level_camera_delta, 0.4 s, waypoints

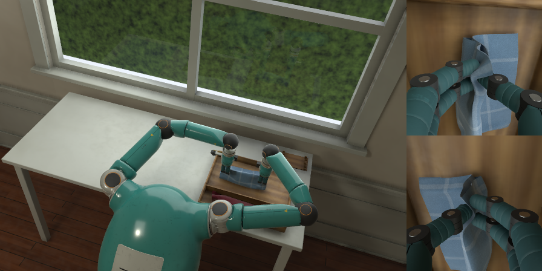R 390 1321 1181, 6 98 21, -28 22 -93, 0, tips 0 -10 146, 12 3 147, -12 3 147. L 220 1320 1234, 6 98 21, 29 -21 93, 0, tips 0 11 145, 12 -3 147, -12 -5 147. Base. Camera 1403, 5 67 74, 100 -8 0

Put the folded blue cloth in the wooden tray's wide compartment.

R492539471495500502500t500513494i500491496m500490495 L492539471494500501501t500488495i500510495m500510495 B500500500
